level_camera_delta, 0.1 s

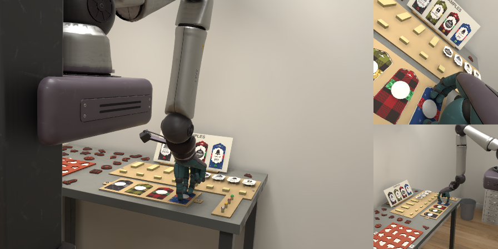R 13 332 929, 0 100 2, 36 -2 93, 38, tips 16 19 125, 24 72 125, 6 72 126, -10 40 65, -22 40 58. Base. Camera 348, 1 15 99, 100 -6 0

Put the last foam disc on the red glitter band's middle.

R500496502501500499500t499500500i500500500m500500500r500500500l500500500 B500500500
